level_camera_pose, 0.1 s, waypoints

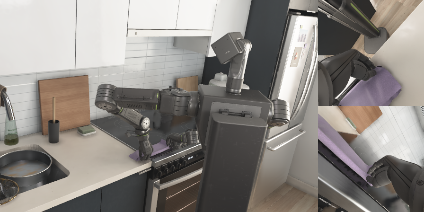R 152 802 1622, -17 90 40, -66 -40 64, 0, tips 13 36 102, 18 48 104, 3 48 105, -10 45 102, -23 46 92. L -3 807 1462, -19 88 44, -65 -45 61, 0, tips 13 -34 104, 18 -47 105, 4 -45 105, -11 -41 102, -24 -44 92. Camera 1739, 4 33 94, 99 -11 0
R538701655483590540434460564000t500500500i500500500m500500500r500500500l500500500 L499702615481588544435455561000t500500500i500500500m500500500r500500500l500500500

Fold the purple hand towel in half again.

R538700656484590540434460564000t500502499i500498499m500500499r500501500l500501500 Lt501493498i500506498m500501499l500499500
